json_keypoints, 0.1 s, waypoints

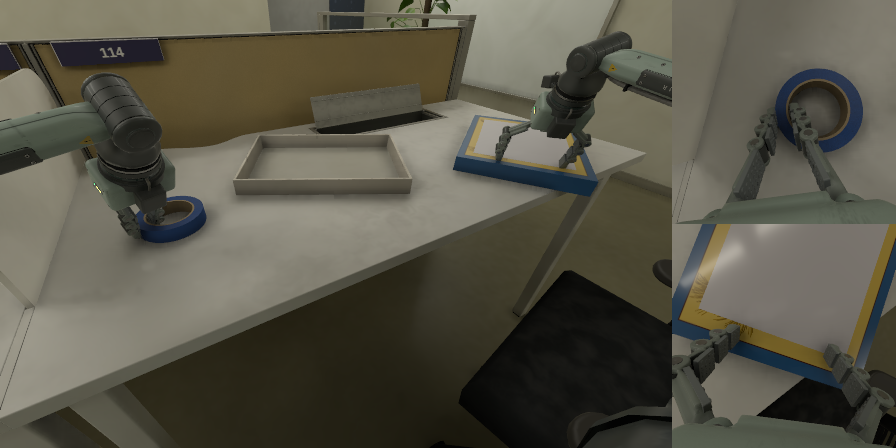R 475 -720 40, 30 -33 -90, -74 -68 0, 116. L 645 52 27, 51 20 -83, 36 -93 0, 18. Camera 144 -41 318, 71 -39 -59, -48 -88 0
{"right": {"points": [439.2, -681.2, 148.0, 525.0, -674.2, 40.2, 424.8, -766.2, 40.4]}, "left": {"points": [583.5, 27.2, 126.6, 652.2, 33.8, 26.5, 638.3, 69.3, 26.6]}}

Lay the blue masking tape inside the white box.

{"right": {"points": [444.6, -669.4, 141.0, 530.6, -667.8, 33.2, 425.0, -753.4, 33.4]}, "left": {"points": [584.6, 26.2, 145.6, 651.5, 37.4, 45.6, 640.7, 64.4, 45.6]}}
